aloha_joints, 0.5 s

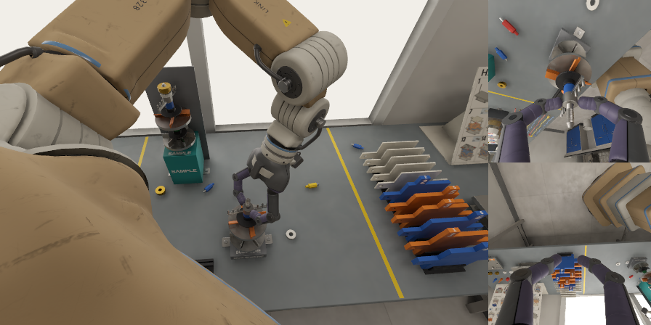R joints 126 58 -98 124 -84 23 24, 352 -299 312, 18 18 -97, -71 70 0, 24, tips 0 -21 146, 0 20 147. L joints 111 27 -121 120 -67 31 -98, 231 231 170, -42 5 -91, -11 -99 0, 21, tips 0 20 129, 0 -17 130. Torso joints 565. Base. Head 48 50. Camera 69 56 610, 43 48 -77, 74 -67 0
[1.944, 0.476, -2.105, 2.100, -1.165, 0.535, -1.715, 0.17, 0.000, 0.020, 0.129, 0.000, -0.017, 0.130, 2.206, 1.009, -1.706, 2.168, -1.463, 0.394, 0.420, 0.19, 0.000, -0.021, 0.146, 0.000, 0.020, 0.147, 0.565, 0.000, 0.000, 0.000, 0.837, 0.872]

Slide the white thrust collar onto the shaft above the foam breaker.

[1.994, 0.471, -2.089, 2.064, -1.193, 0.595, -1.739, 0.31, 0.000, 0.029, 0.130, 0.000, -0.028, 0.131, 2.205, 1.008, -1.706, 2.167, -1.463, 0.394, 0.419, 0.19, 0.000, -0.021, 0.146, 0.000, 0.020, 0.147, 0.565, 0.000, 0.000, 0.000, 0.837, 0.872]
